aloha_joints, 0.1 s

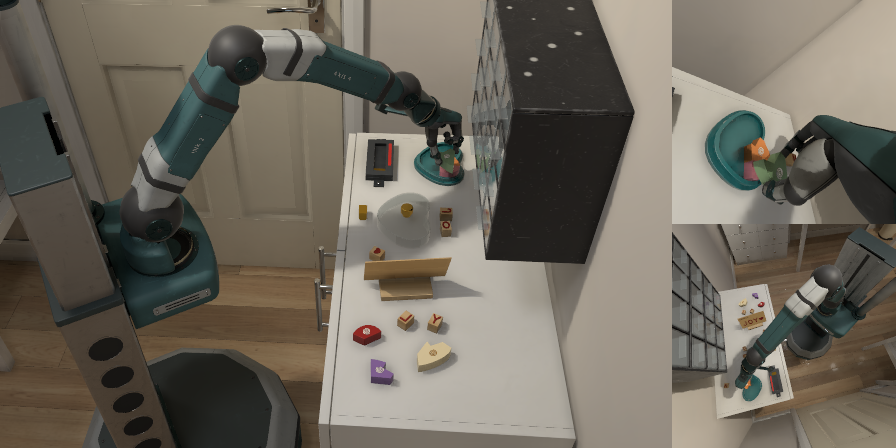R joints 2 30 93 16 -20, 704 -25 875, 9 -21 -97, 97 23 4, 24, tips 15 18 125, 15 72 125, 7 44 66. Torso joints 481. Base. Camera -44 -1013 1855, 31 65 -70, 89 -45 -2
[0.042, 0.525, 1.626, 0.277, -0.353, 0.25, 0.015, 0.018, 0.125, 0.015, 0.072, 0.125, 0.007, 0.044, 0.066, 0.481, 0.000, 0.000, 0.000]

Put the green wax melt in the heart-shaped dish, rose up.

[-0.012, 0.521, 1.648, 0.258, -0.351, 0.10, 0.016, 0.027, 0.124, 0.016, 0.064, 0.124, 0.007, 0.045, 0.064, 0.481, 0.000, 0.000, 0.000]
